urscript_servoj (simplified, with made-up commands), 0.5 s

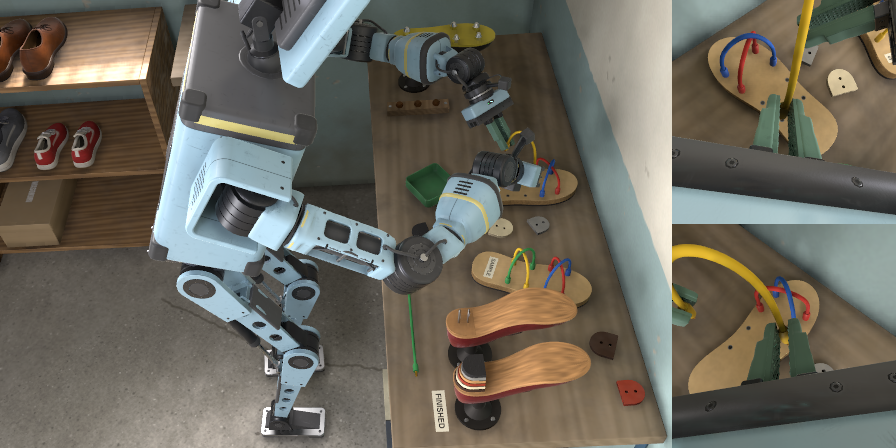R joints 82 13 -70 75 -136 44 6, 653 53 124, 57 53 -63, 77 -62 17, 10. L joints 68 38 -49 93 -111 55 -18, 606 146 130, 44 -58 -69, -81 -58 -3, 10. Torso joints 450. Base. Camera 261 -1198 1440, -4 65 -76, 100 -2 -7
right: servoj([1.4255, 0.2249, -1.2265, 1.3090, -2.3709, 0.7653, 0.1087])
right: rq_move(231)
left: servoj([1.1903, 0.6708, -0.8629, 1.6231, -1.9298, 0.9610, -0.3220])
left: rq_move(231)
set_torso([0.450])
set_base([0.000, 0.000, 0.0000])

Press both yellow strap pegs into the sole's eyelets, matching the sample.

right: servoj([1.2273, 0.1843, -1.1336, 1.2384, -2.5955, 0.5344, 0.3042])
right: rq_move(254)
left: servoj([0.9738, 0.6436, -0.8193, 1.5750, -1.9408, 0.6044, -0.4074])
left: rq_move(254)
set_base([0.000, 0.000, -0.0001])
